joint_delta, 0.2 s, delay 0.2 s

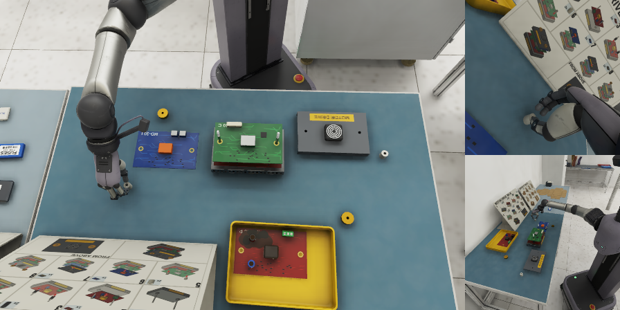R joints 146 112 49 79 -113 -62 5, 377 -623 32, 0 0 -100, 86 -52 0, 12, tips 14 31 101, 19 56 104, 5 56 103, -8 34 54. Torso joints 621. Base. Camera 711 -471 775, -34 13 -93, 47 88 -5

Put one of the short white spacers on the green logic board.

R496504478495502527502519t499485503i501505501m500505503r500500501 B500500500
